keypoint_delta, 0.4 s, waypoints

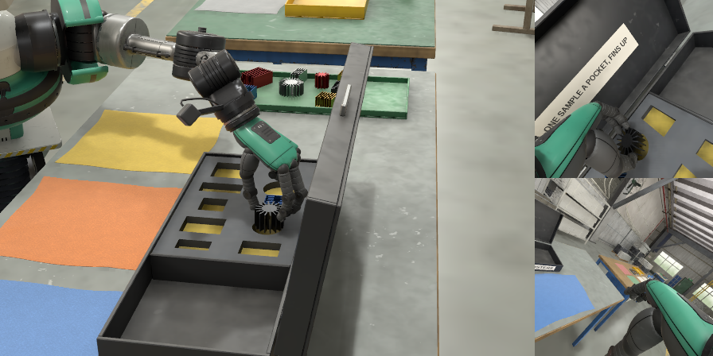R -651 404 1146, 17 90 -39, 35 -43 -83, 96, tips 15 -12 123, 21 106 124, 4 106 125, -13 107 122, -28 104 102. L -3 633 1155, -1 100 0, -87 -1 50, 38, tips 15 -19 124, 25 -72 125, 6 -72 125, -10 -43 56, -22 -42 51. Base. Camera 719, -1 45 89, 100 1 0

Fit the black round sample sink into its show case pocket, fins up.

R500500500 L499503503513501489488500504t503471492i497515497m500512496r500500500l500500500 B500500500
